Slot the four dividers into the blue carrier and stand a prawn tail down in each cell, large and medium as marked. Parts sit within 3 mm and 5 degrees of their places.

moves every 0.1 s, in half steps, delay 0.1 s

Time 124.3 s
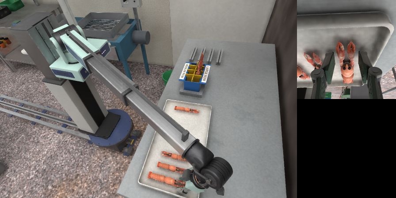C547 R506695306456588515468500405038e515643317

hold
hold
R500500500500500500496
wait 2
R502484501
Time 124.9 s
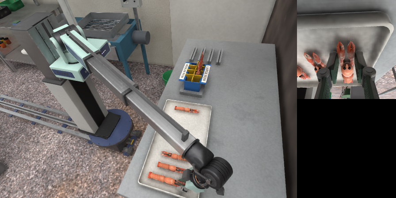C547 R506695306456588515468500405026e515642317

R503464505
R506436523497500495500
R511418547496500491500
R521406577492502483500
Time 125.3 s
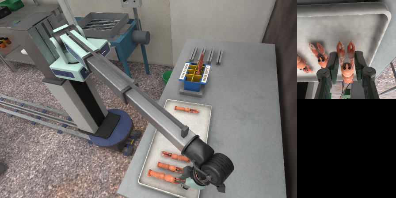C547 R507689308457589515468500405026e515638318

R528400598488502478500
R532400611486504471500
R533398616483506466500
R535398616482508461500
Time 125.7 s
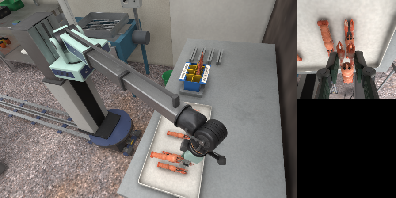C547 R511672324470595509466498406026e512621335

R535400616482510461500
R534402618483510460500
R536404621481510457500
R537408623482510453500
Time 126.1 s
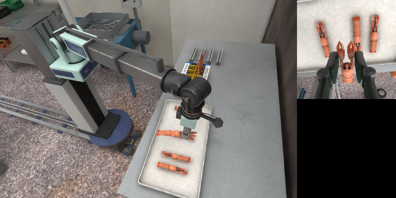C547 R516655344493600500461497408026e504603358

R538414628481510451500
R539422630482510449500
R542428635480512446500
R543438640483512445500
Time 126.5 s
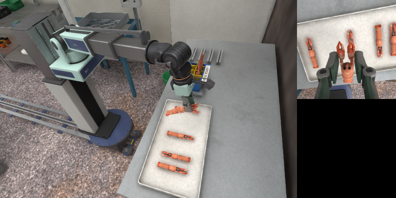C547 R522641366521597489455500411026e492591385

R544446642483510443500
R543458646483508443500
R544468648481506442500
R543478652482502447500
